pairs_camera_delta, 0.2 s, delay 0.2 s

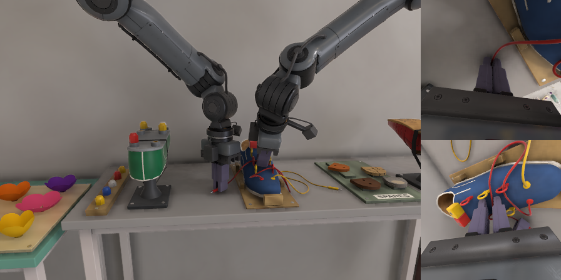R 136 50 731, -2 68 73, -15 72 -68, 13. L 26 119 734, 1 97 24, 72 16 -67, 5. Base. Camera 311, -2 -97 -24

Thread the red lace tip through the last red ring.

R: position x=-1 y=+0 z=+0 | L: position x=-24 y=-62 z=-16 rotation rx=+0.1 ry=-4.4 rz=-1.2 grip=-5 | base forward=+0 left=+0 turn_left=+0.0
